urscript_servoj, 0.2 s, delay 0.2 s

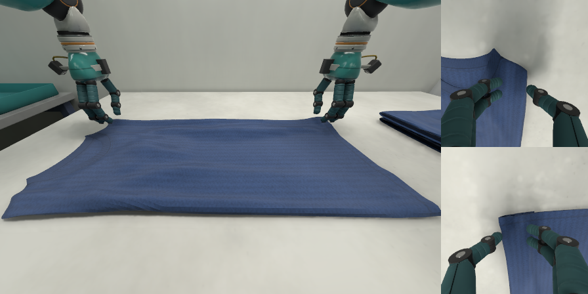R joints 83 52 -69 63 86 -84 -153, 594 -291 847, -3 -1 -100, -100 -1 3, 40, tips 0 -29 145, 12 28 147, -12 28 147. L joints 85 57 -75 66 -88 80 27, 587 308 847, -2 -1 -100, 100 1 -2, 39, tips 0 29 146, 12 -28 146, -12 -28 146. Torso joints 458. Base. Head 0 36. Camera 194 0 1019, 81 0 -59, 0 -100 0
servoj([1.4564, 0.9157, -1.1972, 1.0978, 1.5043, -1.4713, -2.6679]) # right
rq_move(175) # right
set_thumb([0.000, -0.029, 0.145]) # right
set_index([0.012, 0.028, 0.147]) # right
set_middle([-0.012, 0.028, 0.147]) # right
servoj([1.4877, 0.9900, -1.3066, 1.1445, -1.5390, 1.3948, 0.4725]) # left
rq_move(175) # left
set_thumb([0.000, 0.029, 0.146]) # left
set_index([0.012, -0.028, 0.146]) # left
set_middle([-0.012, -0.028, 0.146]) # left
set_torso([0.458])
set_base([0.000, 0.000, 0.0000])
set_head([0.0005, 0.6291])

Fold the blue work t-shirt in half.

servoj([1.4525, 0.9131, -1.1979, 1.0959, 1.5011, -1.4663, -2.6687]) # right
rq_move(174) # right
set_thumb([0.000, -0.029, 0.146]) # right
servoj([1.4820, 0.9895, -1.3078, 1.1476, -1.5422, 1.3873, 0.4754]) # left
rq_move(174) # left
set_index([0.012, -0.028, 0.147]) # left
set_head([0.0005, 0.6280])
